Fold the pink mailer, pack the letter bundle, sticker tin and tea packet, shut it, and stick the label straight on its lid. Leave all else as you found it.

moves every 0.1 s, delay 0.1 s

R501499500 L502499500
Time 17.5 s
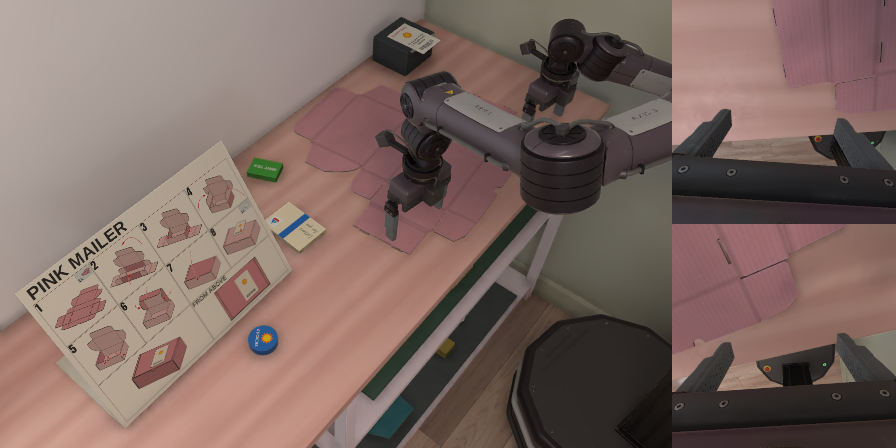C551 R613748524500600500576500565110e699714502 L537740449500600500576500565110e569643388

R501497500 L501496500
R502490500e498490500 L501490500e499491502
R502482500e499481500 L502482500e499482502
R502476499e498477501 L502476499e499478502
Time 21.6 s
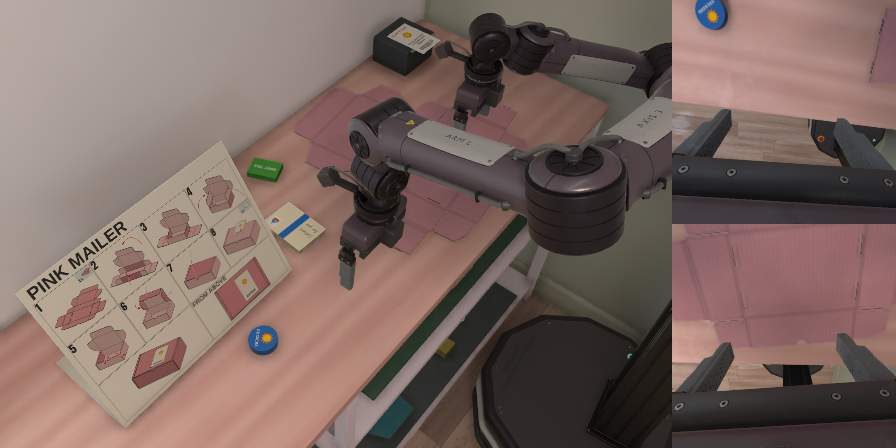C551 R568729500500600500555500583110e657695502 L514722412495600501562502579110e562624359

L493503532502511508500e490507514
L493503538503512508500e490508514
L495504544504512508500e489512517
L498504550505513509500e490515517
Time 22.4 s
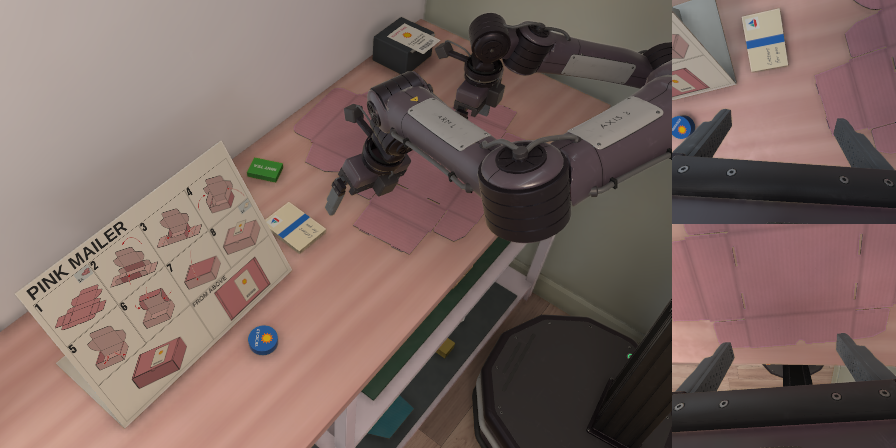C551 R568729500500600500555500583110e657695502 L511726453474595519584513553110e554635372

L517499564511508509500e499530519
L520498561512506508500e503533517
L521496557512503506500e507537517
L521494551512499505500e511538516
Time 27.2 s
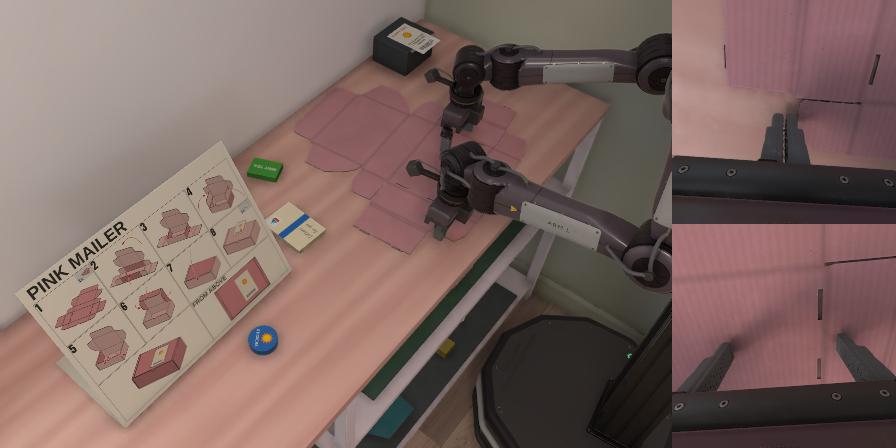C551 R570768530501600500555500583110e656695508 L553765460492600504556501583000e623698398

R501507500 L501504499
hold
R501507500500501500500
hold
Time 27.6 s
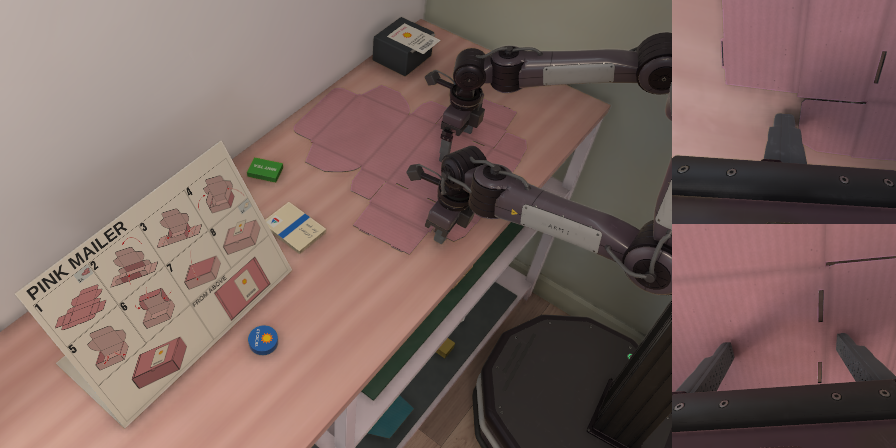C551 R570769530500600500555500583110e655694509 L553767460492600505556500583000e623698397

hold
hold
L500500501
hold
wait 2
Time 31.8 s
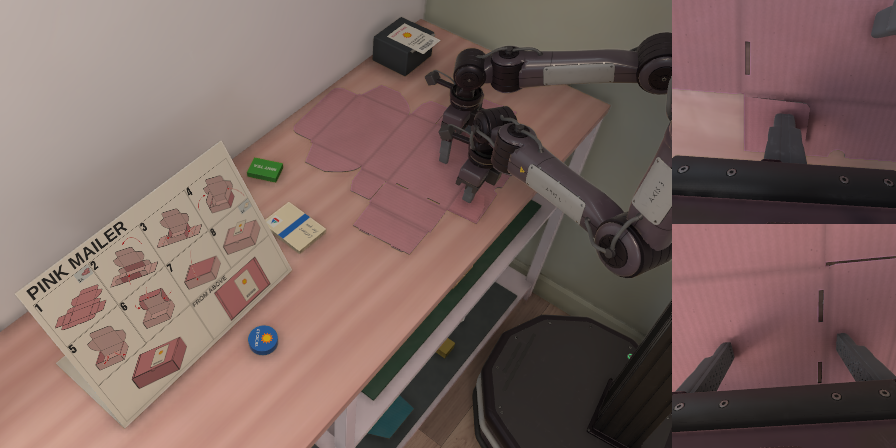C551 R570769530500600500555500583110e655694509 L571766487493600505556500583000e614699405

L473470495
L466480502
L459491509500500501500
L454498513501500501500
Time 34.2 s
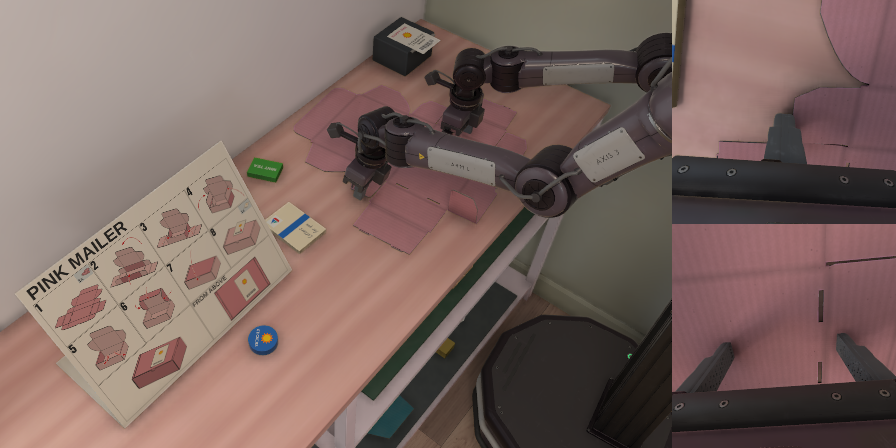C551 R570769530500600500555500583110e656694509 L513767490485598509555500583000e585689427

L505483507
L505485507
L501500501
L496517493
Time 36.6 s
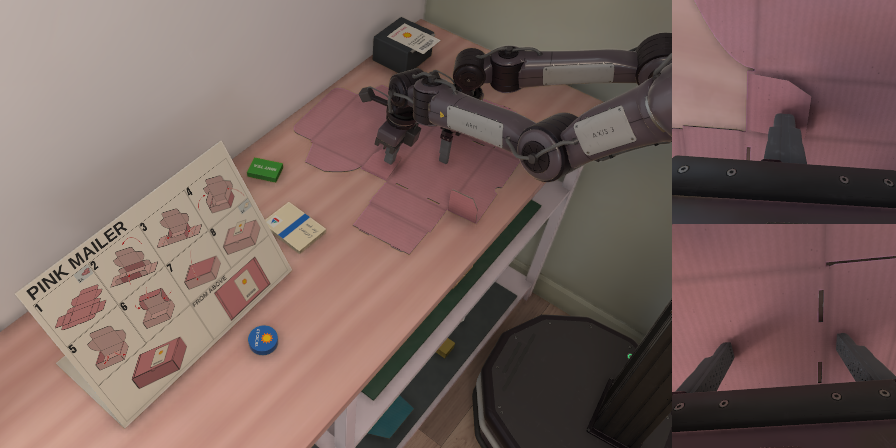C551 R570769530500600500555500583110e656694509 L531766515488599507555501583000e588684441

L501508500
L500504498
L499487490499500497500
L501469480497500495500
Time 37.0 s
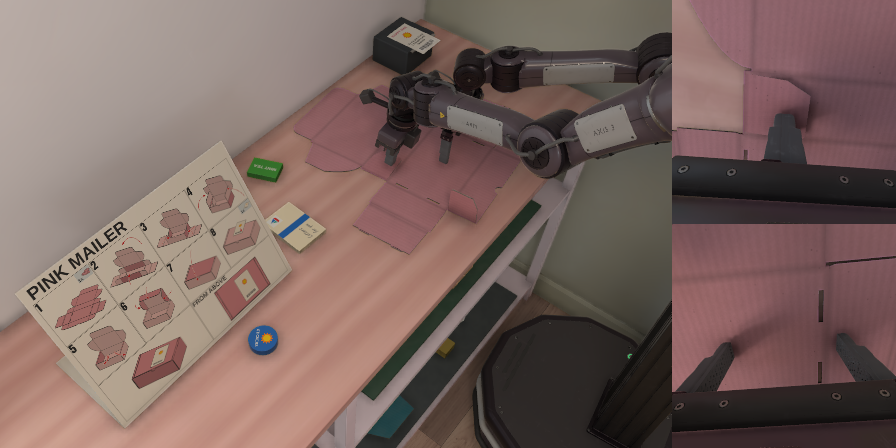C551 R570769530500600500555500583110e655694509 L531766514489599507556500583000e587683442

L516473475495500493500
L531489477494500492500
L524498487496500494500
L508499496
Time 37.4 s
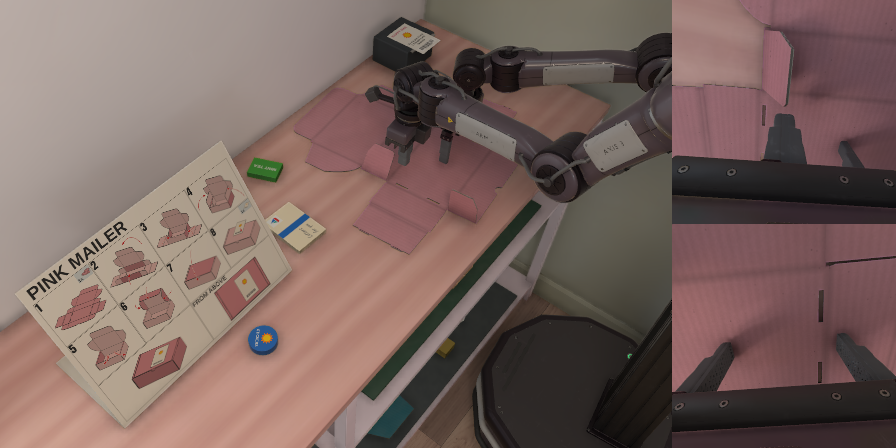C551 R570769530500600500555500583110e656694509 L539758505499600501556500583000e594690435

hold
hold
hold
hold
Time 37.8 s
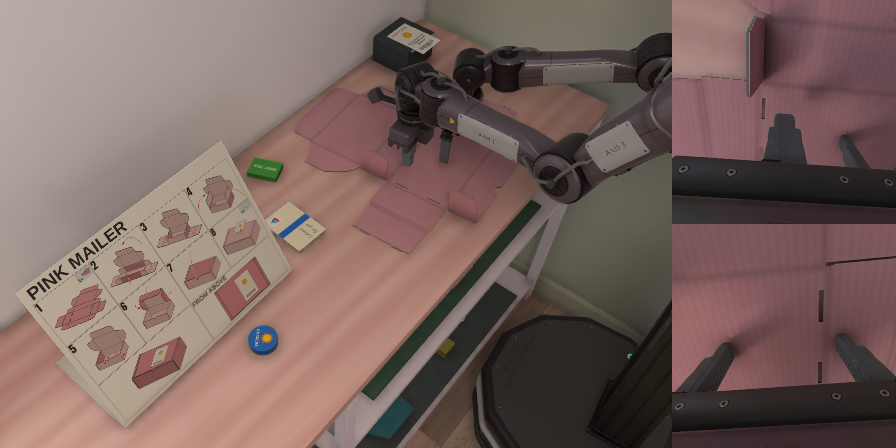C551 R570769530500600500555500583110e656694509 L539757505500600500555500583000e595690435

hold
hold
R501492502500501500460 L515513502498500501540
R500479507501501501460 L529524503497500502540
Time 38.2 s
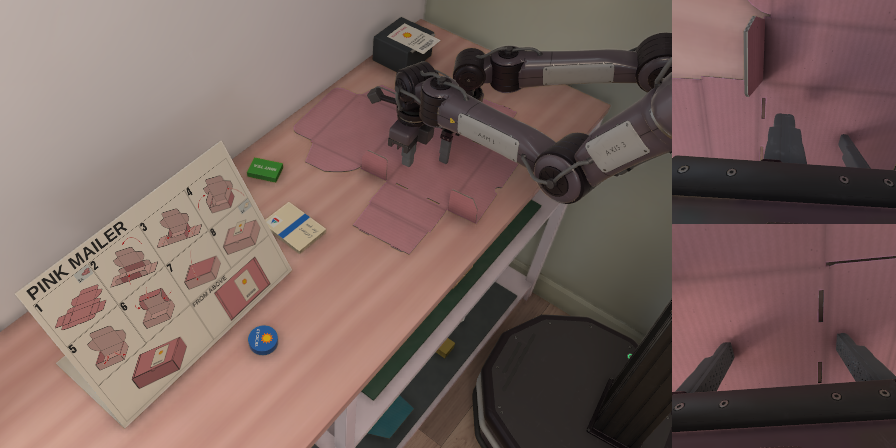C551 R570769530500600500556500583110e656694509 L540758505500600500555500583000e595690435

R499479520502500503460 L524523502498500502540
R500489532502500504460 L512515500499500502540
R499497539503500504460 L505508499500500501540
R497500541503500504460 L501502499500500500540
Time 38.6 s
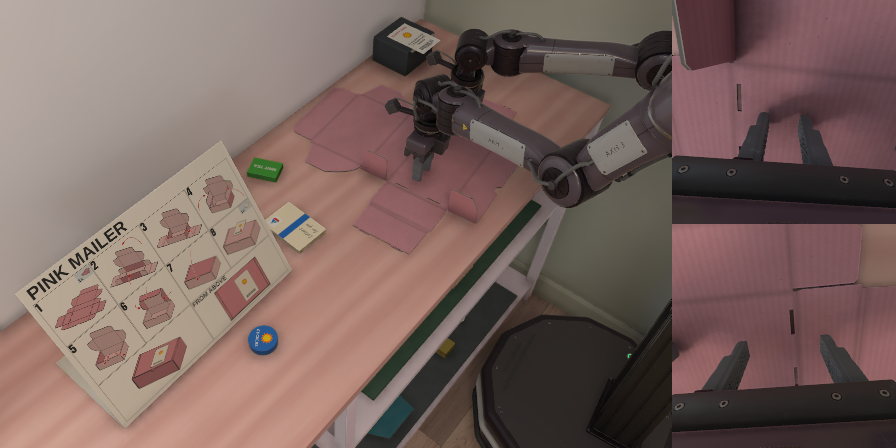C551 R569762541496600503556500583070e657695511 L548767506497600496555505583038e597692433

R497501541503500505460 L500500499500500500540
R497500542503500505460 L500499500500500500540
R498500541503500504460 L501499499500500500536
R498501539503500504460
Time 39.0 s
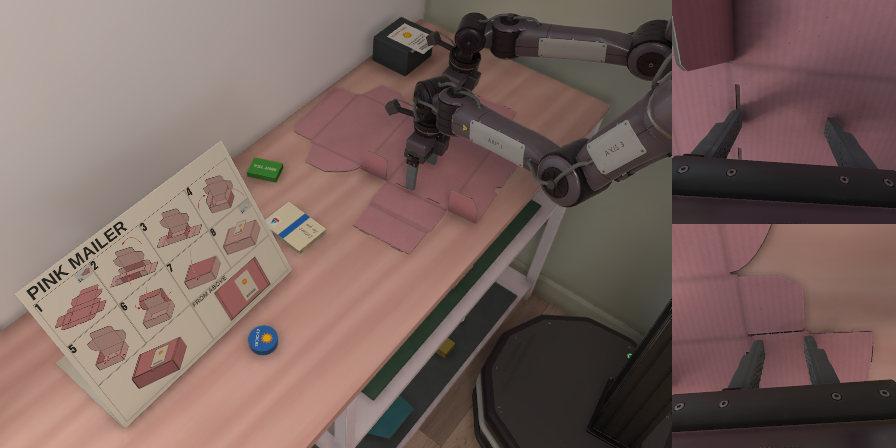C551 R567763560489599507556500583034e655693517 L548767506497600496555505583096e597692433

R499508527502500503500
R499513514502500502500
R500509505
hold
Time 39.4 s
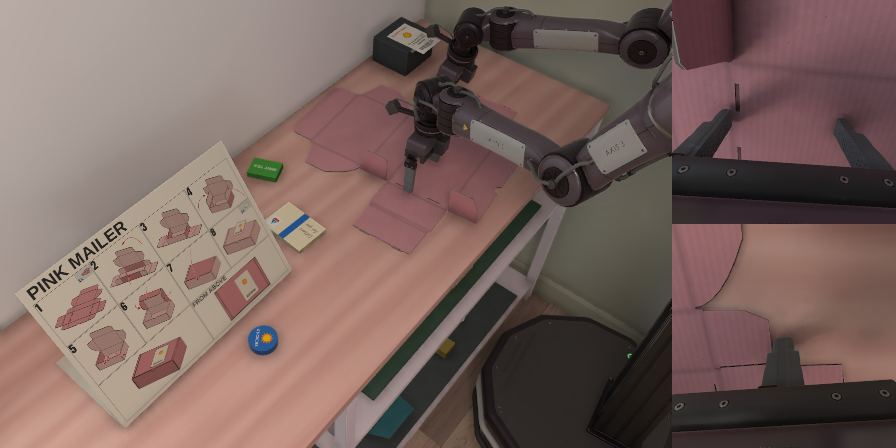C551 R567767570486599510556500583000e652690523 L548767506497600496555505583110e597692433

hold
R501499499
hold
hold
hold
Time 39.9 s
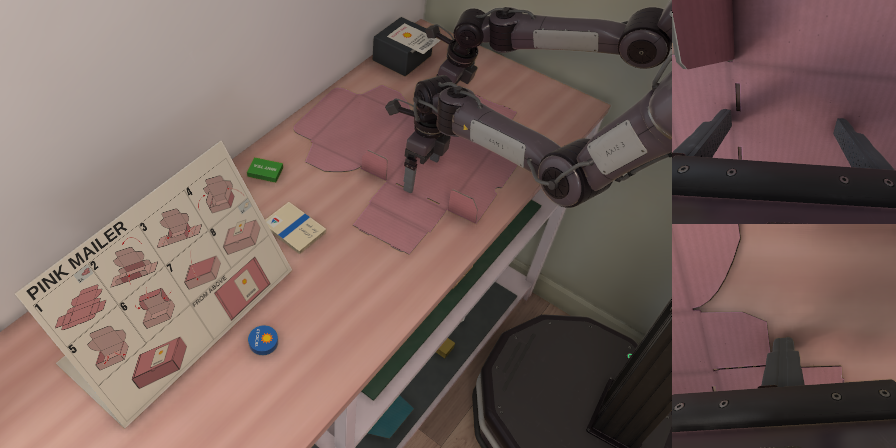C551 R567767571486598510556500583000e652690523 L548767506497600496555505583110e597692433

R501498498 L501499498
hold
hold
hold
hold
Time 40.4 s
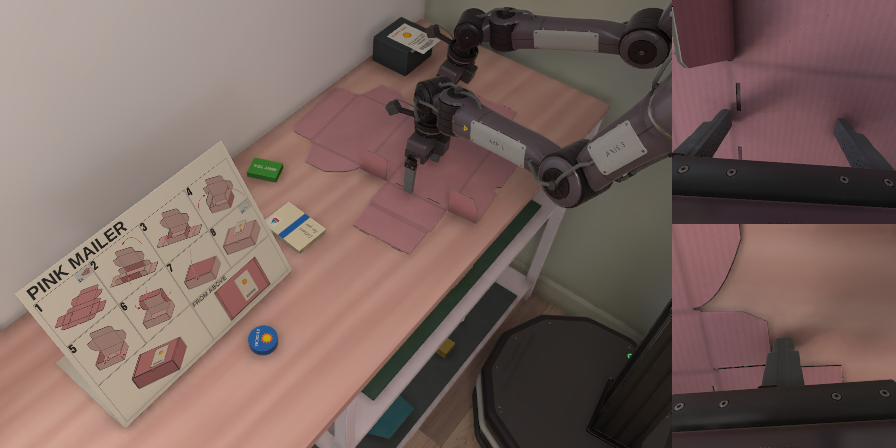C551 R567767570486598510556500583000e652690523 L548767506497600496555505583110e598692433

L501503500
R500500499 L501507500
R500503498 L502510499
R499507497 L502514499500500500500
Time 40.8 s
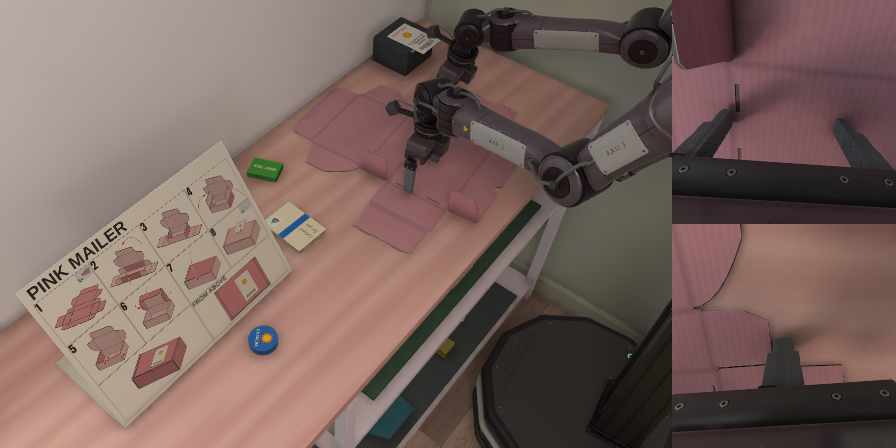C551 R567767570486598510556500583000e652690523 L548768506498600497556504583110e597691433

R497506496499500500500
R496502495 L502513498
R497496497
R497492497
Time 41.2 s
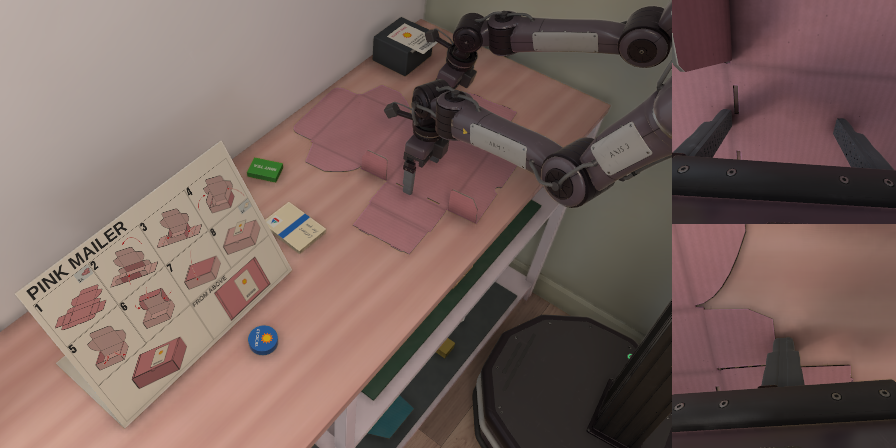C551 R566768569486599510556500583000e651689523 L548768506499600500556500583109e598691434

R497488496
R496485495
R495483493
R494485493
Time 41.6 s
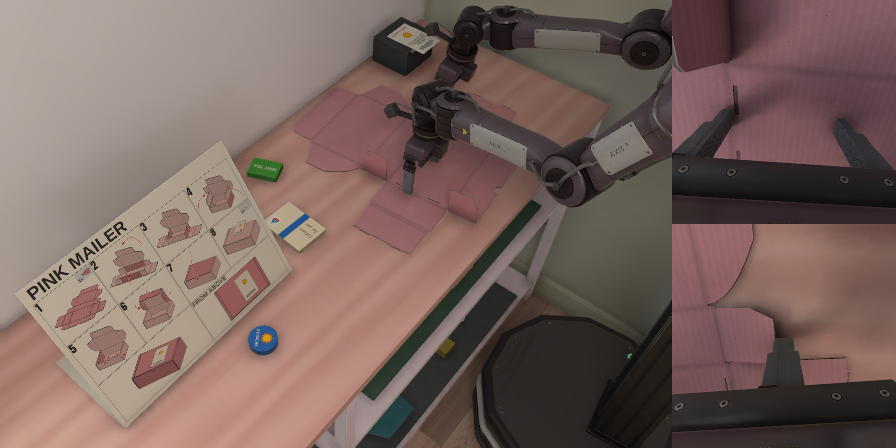C551 R566763568486599510556500583000e652690522 L548768506499600500556500583109e598691434

R499501500
R504517508
R504521508
R502517505
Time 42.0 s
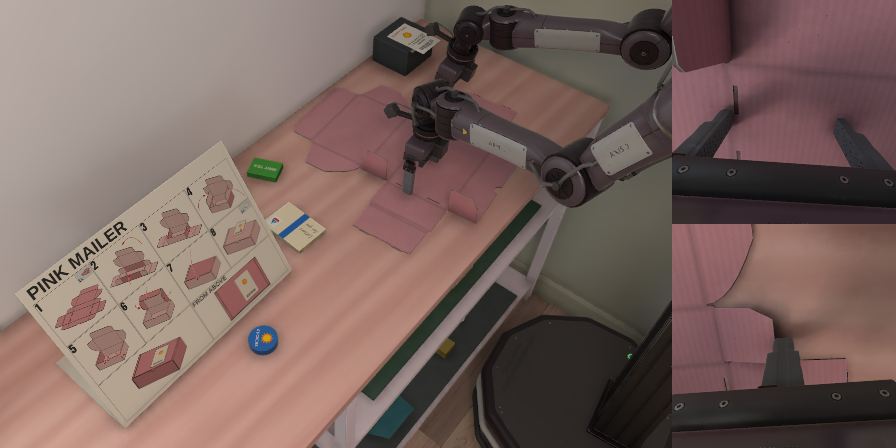C551 R566765569486599509556500583000e652690522 L548768506500600500556500583109e597691434

R500510500
R498502496
R497493495
R496486495
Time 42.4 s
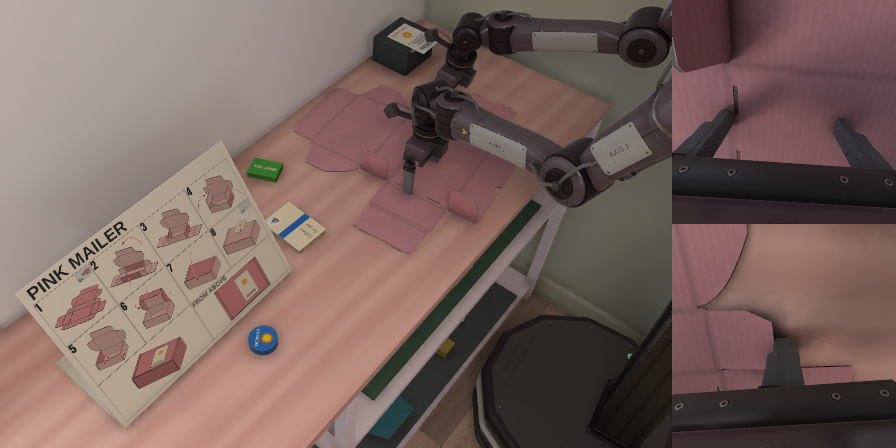C551 R566768568486598510556500583000e651689523 L548768506500600500556500583109e598691434

R494481491
R492478487
R489480482
R488483478
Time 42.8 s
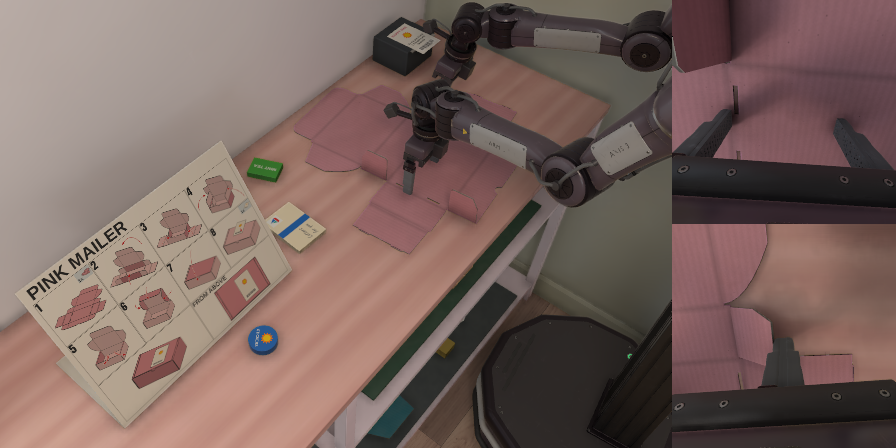C551 R564759565486598510556500583000e651690521 L548768506500600500556500583109e598691434

R487488475499500499500
R486494474498500497500
R484499474
R483505476
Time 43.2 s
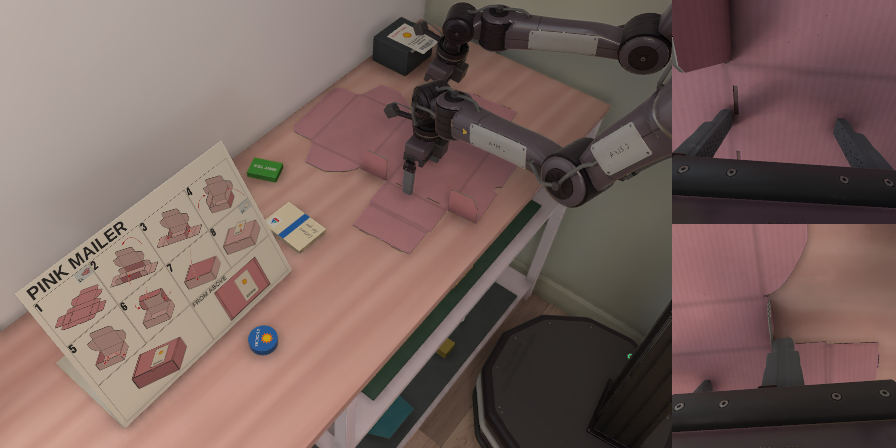C551 R557755554488599508556500583000e649690518 L548768506500600500556500583109e597691434

R485512478
R487518481
R490522485
R494523491
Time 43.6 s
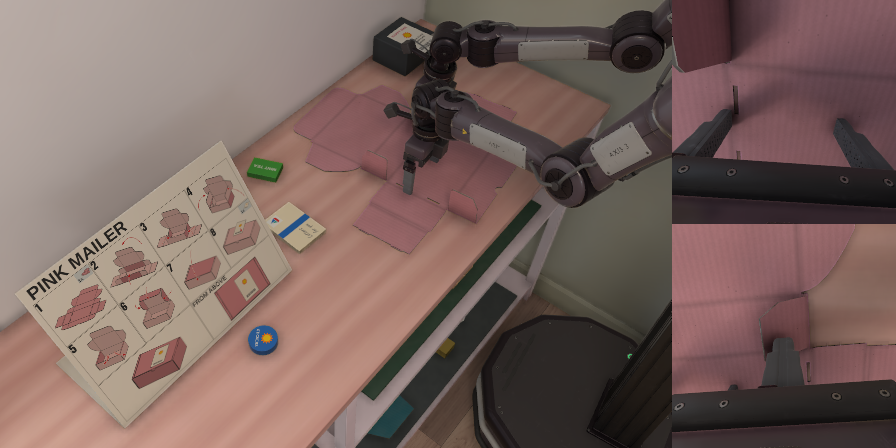C551 R551761544488599508556500583000e643687516 L548768506500600500556500583109e598691434

R497519496
R499513498
R500507500
R501503501499500500500
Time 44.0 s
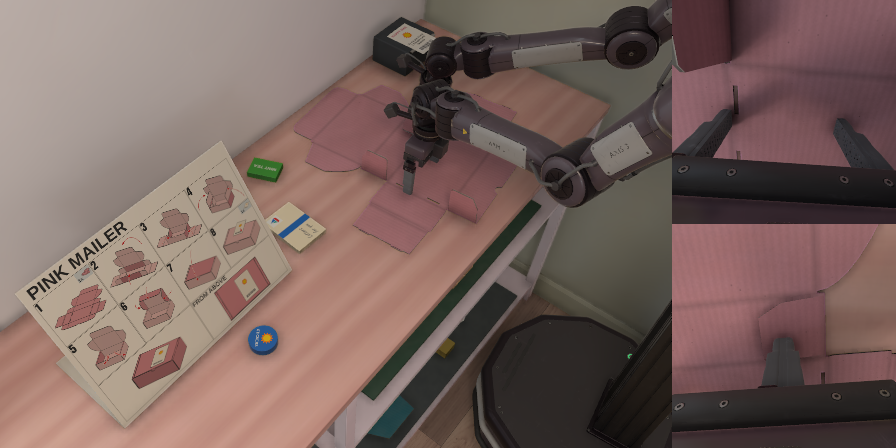C551 R550767542488599508556500583000e639684516 L548768506499600500556500583109e597691434

R507487506498500498500
R516471510498500496500
R527470507498500497500
R536480499
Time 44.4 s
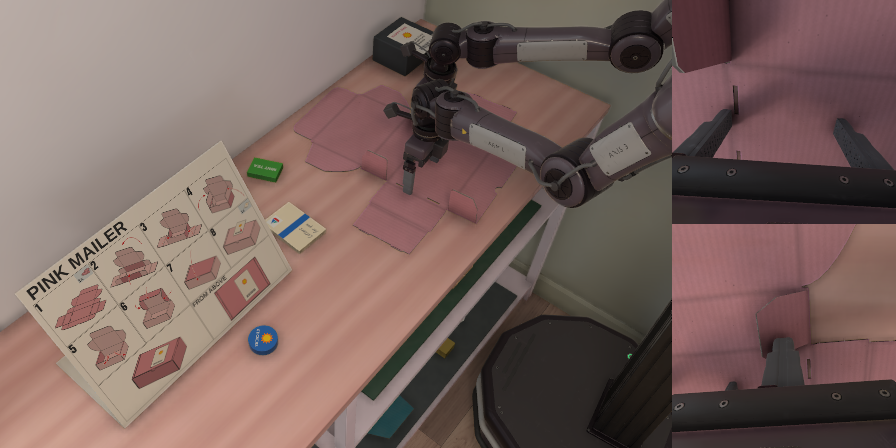C551 R554759545491599506556500583000e642687516 L548768506500600500556500583109e598691434

R543492494
R546499490500500500500
R548504491
R548507495
